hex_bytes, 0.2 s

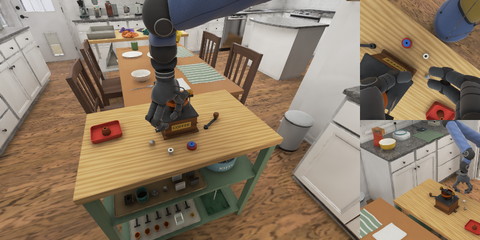R -45 391 485, 1 100 0, -64 0 -77, 34, tips 0 -29 158, 15 28 160, -15 27 160. Base. Head -3 38. Camera 525, 0 62 79, 100 0 0

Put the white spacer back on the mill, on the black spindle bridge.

8B388CA1A80E7F3790C65800800800800800800800800800800800800800800
